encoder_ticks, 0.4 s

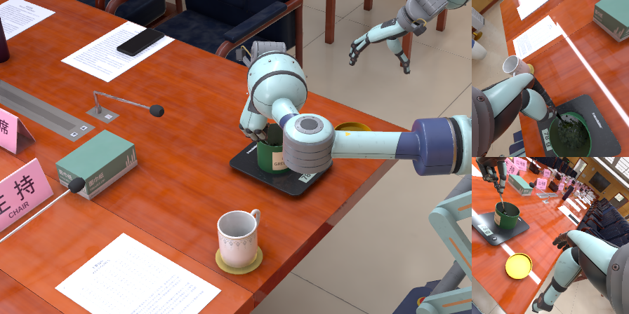R joints 101 40 -89 129 -115 81 -104, 465 -74 965, -1 0 -100, 97 26 -1, 96, tips 15 -21 117, 21 115 119, 4 116 120, -13 115 117. L joints 93 43 -89 88 82 -103 141, 589 260 906, 6 -38 -92, 10 -92 39, 0, tips 16 -41 123, 17 -52 125, 7 -45 63, -10 -44 56. Torso joints 314. Camera -331 1417 2041, 51 -59 -63, -78 -62 -5
3192,2506,1034,3515,740,2974,870,96,15,-21,117,21,115,119,4,116,120,-13,115,117,3102,2533,1035,3046,2978,879,3651,0,16,-41,123,17,-52,125,7,-45,63,-10,-44,56,314

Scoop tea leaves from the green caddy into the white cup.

3192,2507,1034,3516,740,2974,869,96,15,-22,118,21,116,119,4,116,120,-13,115,117,3059,2559,1071,3034,3022,939,3622,0,20,-58,116,20,-34,116,7,-45,63,-10,-44,56,314
